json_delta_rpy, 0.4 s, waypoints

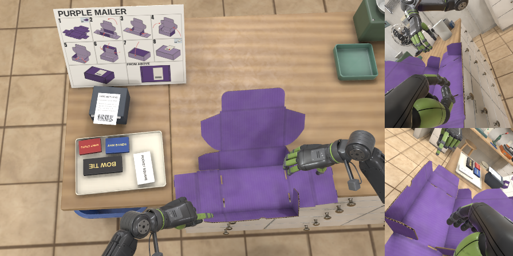R 485 -105 1037, -2 -2 -100, 10 99 -2, 76, tips 15 3 125, 21 91 126, 4 96 125, -13 96 122, -28 97 106. L 370 252 991, 7 -24 -97, -29 92 -25, 0, tips 33 -78 95, 29 -110 121, 5 -40 64, -10 -37 58, -22 -37 54. Base. Camera 157 265 2286, 37 -3 -93, -7 -100 0

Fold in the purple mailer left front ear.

{"right": {"position": {"x": -6.6, "y": 82.4, "z": -9.3}, "rotation": {"roll": -0.1, "pitch": -0.2, "yaw": 1.3}, "grip": 0.64, "thumb": {"thumb_x": -1.0, "thumb_y": 6.1, "thumb_z": -0.2}, "index": {"index_x": 0.0, "index_y": -6.7, "index_z": -0.2}, "middle": {"middle_x": 0.0, "middle_y": -10.6, "middle_z": 0.0}, "ring": {"ring_x": 0.0, "ring_y": -11.1, "ring_z": 0.0}, "little": {"little_x": 1.0, "little_y": -9.0, "little_z": 3.0}}, "left": {"position": {"x": -16.1, "y": 42.7, "z": -58.2}, "rotation": {"roll": -1.2, "pitch": -0.8, "yaw": -2.1}, "thumb": {"thumb_x": 0.2, "thumb_y": 0.1, "thumb_z": -0.4}, "index": {"index_x": 0.1, "index_y": 0.1, "index_z": 0.0}, "middle": {"middle_x": 0.0, "middle_y": 0.0, "middle_z": -0.1}, "ring": {"ring_x": 0.0, "ring_y": 0.0, "ring_z": -0.1}, "little": {"little_x": 0.1, "little_y": 0.0, "little_z": -0.1}}, "base": {"forward": -0.2, "left": 0.1, "turn_left": 0.0}}
